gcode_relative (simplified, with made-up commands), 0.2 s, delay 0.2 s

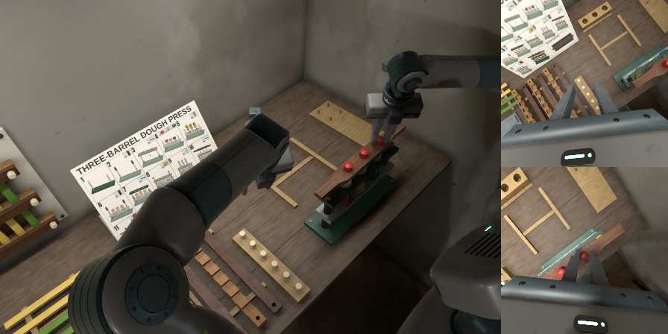R 468 -392 246, 14 -14 -98, -70 -71 0, 22. L 543 10 314, 34 -16 -93, -43 -90 0, 47. Base. Camera 113 351 997, 53 -41 -75, -66 -75 -6

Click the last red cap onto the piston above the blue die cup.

T1 G91 G1 X-0.4 Y0.4 Z-4.6 A0.0 B-0.2 C0.0 S0.0
T2 G91 G1 X-0.4 Y0.3 Z0.2
